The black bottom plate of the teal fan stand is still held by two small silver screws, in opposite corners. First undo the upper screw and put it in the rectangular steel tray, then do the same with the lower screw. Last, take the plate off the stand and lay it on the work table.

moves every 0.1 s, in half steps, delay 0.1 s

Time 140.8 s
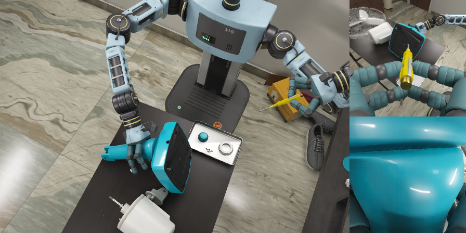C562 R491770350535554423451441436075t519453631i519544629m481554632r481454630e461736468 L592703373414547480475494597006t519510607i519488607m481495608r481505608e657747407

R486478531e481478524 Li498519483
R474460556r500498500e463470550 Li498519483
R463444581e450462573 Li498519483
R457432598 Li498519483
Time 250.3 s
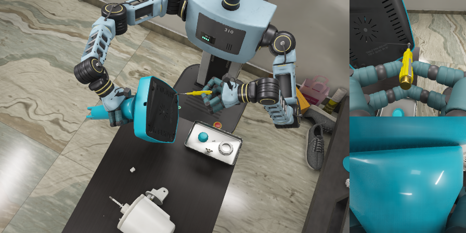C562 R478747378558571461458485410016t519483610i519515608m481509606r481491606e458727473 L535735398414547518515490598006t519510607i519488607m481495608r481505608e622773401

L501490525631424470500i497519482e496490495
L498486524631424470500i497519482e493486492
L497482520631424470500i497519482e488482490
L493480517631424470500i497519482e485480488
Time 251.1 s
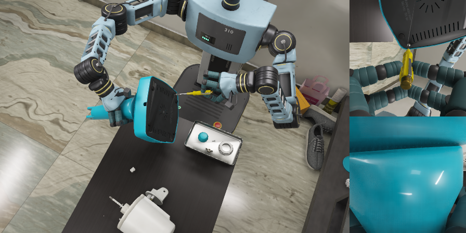C562 R478747378558571461458485410016t519483610i519515608m481509606r481491606e458727473 L533731403416550518448414498006t519510607i519488607m481495608r481505608e620769398

L489480493629424468500i497519482e484480491
L491486493602440476500i497519482e485484495
L494492496563462486500i497519482
L497496499530482494500i497519482
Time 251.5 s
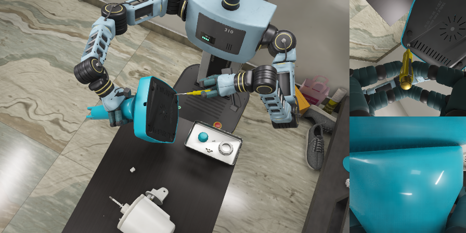C562 R478747378558571461458485410016t519483610i519515608m481509606r481491606e458727473 L532728401417552520451447431006t519510607i519488607m481495608r481505608e617765397

Li497519482
Li497519482
Li497519482
Li497519482
L505498502490506502500i497519482
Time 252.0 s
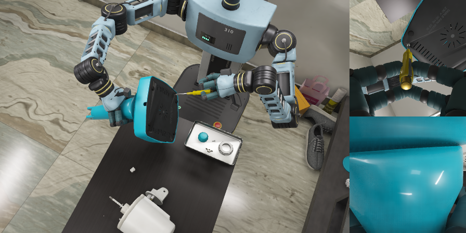C562 R478747378558571461458485410016t519483610i519515608m481509606r481491606e458727473 L531728401417552520453453425006t519510607i519488607m481495608r481505608e616765397

L510498505477514506500i497519482
L513500506449530512500i497519482
L516506509419546518500i497519482
L516510509396560525500i497519482
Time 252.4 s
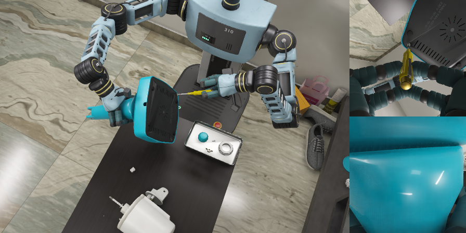C562 R478747378558571461458485410016t519483610i519515608m481509606r481491606e458727473 L533728401416551519449440438006t519510607i519488607m481495608r481505608e617765397

L515514507382568527500i497519482e512520509
L514516503377572530500i497519482e512524510
L513518500376572528500i497519482e510526511
L511518496374572528500i497519482
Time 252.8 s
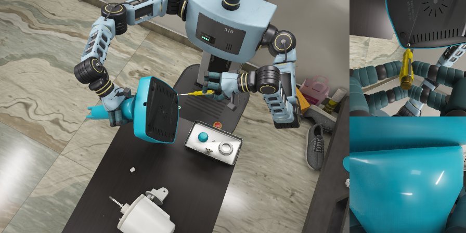C562 R478747378558571461458485411016t519483610i519515608m481509606r481491606e458727474 L535731402415550518450414506006t519510607i519488607m481495608r481505608e620768398

L510518492374572528500i497519482
L507516489375574530500i497519482
L505512485375574530500i497519482
L504510482375574530500i497519482e501516508
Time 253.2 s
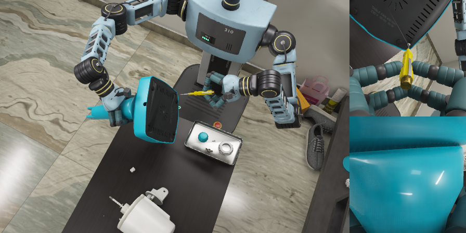C562 R478747378558571461458485411016t519483610i519515608m481509606r481491606e458727473 L536733400414548517479437575006t519510607i519488607m481495608r481505608e622771400

L501506480374572528500i497519482e496512506
L497504480374572528500i497519482e488506502
L495500481374572528500i497519482
L493496481375572530500i497519482
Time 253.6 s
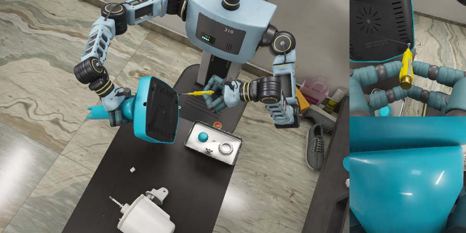C562 R478747378558571461458485411016t519483610i519515608m481509606r481491606e458727473 L536735397414547519521499598006t519510607i519488607m481495608r481505608e622773401

L494492483377572530500i497519482
L493492488402556523500i497519482
L494494496439536513500i497519482
L496498499470516506500i497519482
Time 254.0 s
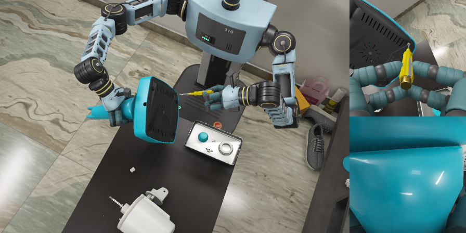C562 R478747378558571461458485411016t519483610i519515608m481509606r481491606e458727474 L535734394414546521547557567006t519510607i519488607m481495608r481505608e621772400

L499498503i497519482
Li497519482
Li497519482
Li497519482
Li497519482
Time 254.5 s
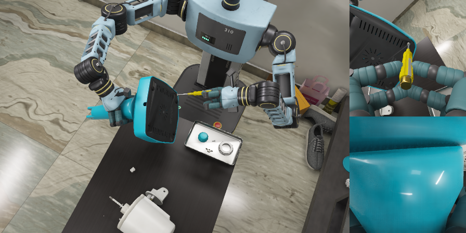C562 R478747378558571461458485411016t519483610i519515608m481509606r481491606e458727474 L534734394414547521549563560006t519510607i519488607m481495608r481505608e620771400

Li497519482
L499500503i497519482
Rt500506496m500487485 L497502503i497519482
Li497519482
Li497519482
Li497519482
Li497519482
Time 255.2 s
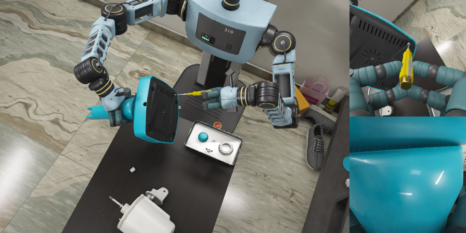C562 R478747378558571461458485410016t519483610i519515608m481509606r481491606e458727473 L534734394414547521549563560006t519510607i519488607m481495608r481505608e620772400

Li497519482
Li497519482
Li497519482
L503502508528484494500i497519482
L507506512567462484500i497519482e502512506
L509508518600442477500i497519482e507514508
L510506522620430472500i497519482e509514507
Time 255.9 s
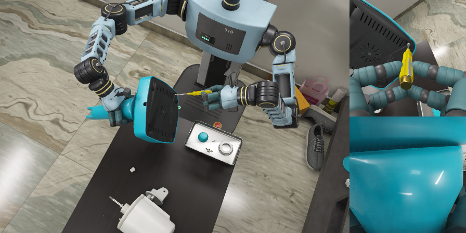C562 R478747378558571461458485410016t519483610i519515608m481509606r481491606e458727473 L534735395414546520544548576006t519510607i519488607m481495608r481505608e620772400

L509502524628426471500i497519482e508506504
L508498527630424470500i497519482e505502502
L503494526630424470500i497519482
L501490527631424470500i497519482
